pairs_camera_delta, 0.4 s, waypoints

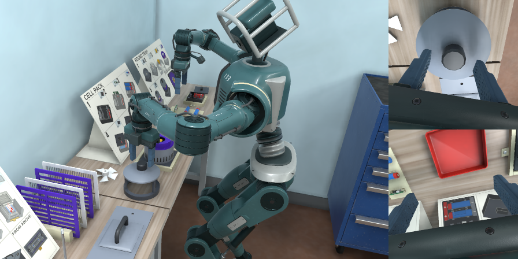R -57 -184 1589, -7 88 46, -20 44 -87, 110. L -176 101 1250, -7 89 46, 88 27 -39, 62. Base. Camera 807, 7 -88 -47

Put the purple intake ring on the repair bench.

R: position x=+0 y=+0 z=+0 | L: position x=+12 y=-46 z=+31 rotation rx=-1.7 ry=+23.8 rz=+12.3 grip=+40 | base forward=+0 left=+0 turn_left=+0.0
